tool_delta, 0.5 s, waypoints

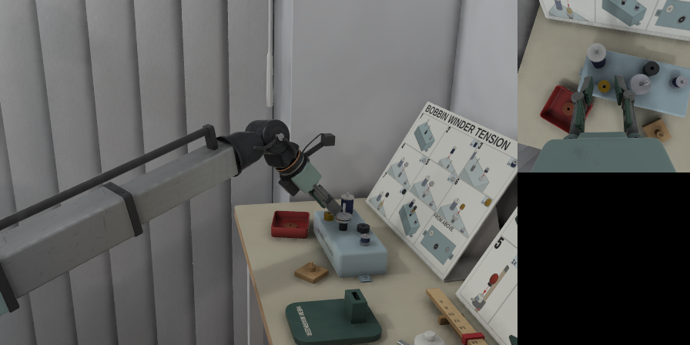R 153 485 1179, 61 75 27, 40 0 -92, 36. Base. Camera 576, 0 33 94, 100 0 0

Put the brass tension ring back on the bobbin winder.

R491500512
